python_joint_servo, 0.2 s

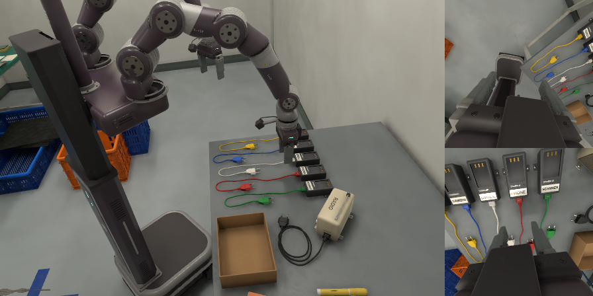R joints 45 47 46 59 1 29 -11, 362 -491 891, -1 2 -100, -58 -81 -1, 52. L joints -37 37 10 93 0 39 37, 407 -78 1071, 0 0 -100, 0 -100 0, 94. Torso joints 853. Camera -323 -1041 1605, 48 63 -61, 74 -66 -11
right.servo_j([0.790, 0.822, 0.808, 1.030, 0.014, 0.499, -0.184])
right.gripper.move(0.052)
left.servo_j([-0.654, 0.654, 0.175, 1.631, 0.000, 0.681, 0.653])
left.gripper.move(0.094)
torso.move(0.853)

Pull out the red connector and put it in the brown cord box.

right.servo_j([0.798, 0.906, 0.795, 0.974, 0.008, 0.469, -0.133])
left.servo_j([-0.653, 0.653, 0.176, 1.632, 0.000, 0.681, 0.653])
